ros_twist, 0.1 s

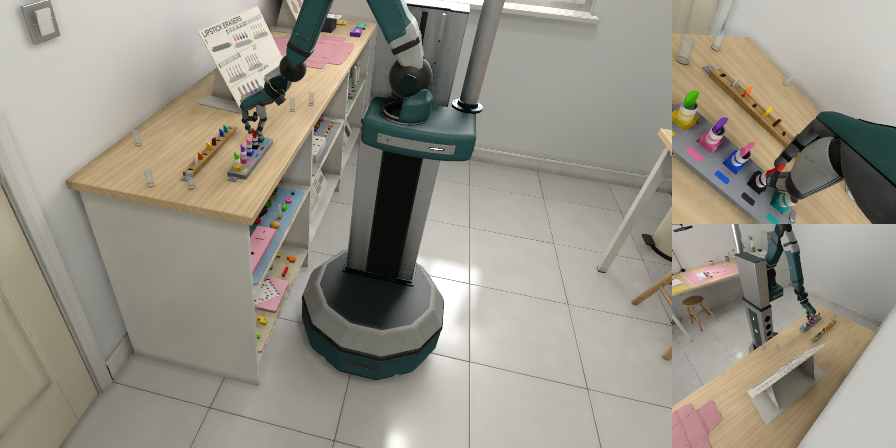R 78 -444 876, -1 -3 -100, 2 -100 3, 2, tips 15 34 125, 16 58 126, 7 44 68. Base. Camera 1268 57 1526, -77 -14 -62, -23 97 6

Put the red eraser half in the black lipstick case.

twist: {linear: {x: 0.002, y: -0.002, z: -0.017}, angular: {x: 0.00, y: 0.00, z: 0.00}}
gripper: {position: 0.000}
thumb: {thumb_x: 0.000, thumb_y: 0.000, thumb_z: 0.000}
index: {index_x: 0.000, index_y: 0.000, index_z: 0.000}
middle: {middle_x: 0.000, middle_y: 0.000, middle_z: 0.000}
cmd_vel: {linear: {x: 0.000, y: 0.000}, angular: {z: 0.00}}
